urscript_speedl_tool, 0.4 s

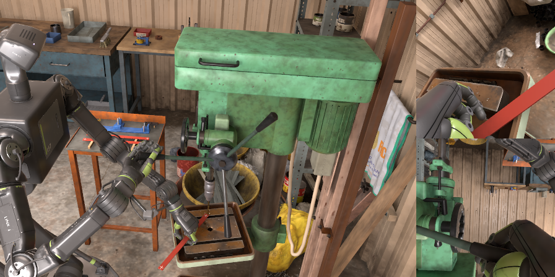R -122 662 968, 57 -59 57, -22 56 80, 0, tips 16 56 119, 24 59 126, 5 39 119, -12 48 118, -27 50 109. L -40 1168 1066, -2 100 -1, -83 -1 55, 14, tips 19 -26 107, 18 -65 108, 7 -45 63, -10 -43 56, -22 -42 51. Base. Camera 1864, 2 54 84, 100 -4 0

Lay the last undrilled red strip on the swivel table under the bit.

speedl(in_tool([0.003, 0.006, -0.007, 0.01, -0.04, -0.03]), a=5) # right
rq_move(255) # right
set_thumb([0.000, 0.000, 0.000]) # right
set_index([0.000, 0.000, 0.000]) # right
set_middle([0.000, 0.000, 0.000]) # right
set_ring([0.000, 0.003, 0.000]) # right
set_little([0.000, 0.000, 0.000]) # right
speedl(in_tool([-0.001, -0.001, 0.001, 0.00, 0.00, 0.00]), a=5) # left
rq_move(216) # left
set_thumb([0.000, 0.000, 0.000]) # left
set_index([0.000, -0.002, 0.000]) # left
set_middle([0.000, 0.000, 0.000]) # left
set_ring([0.000, 0.000, 0.000]) # left
set_little([0.000, 0.000, 0.000]) # left
set_base([0.000, 0.000, 0.000])
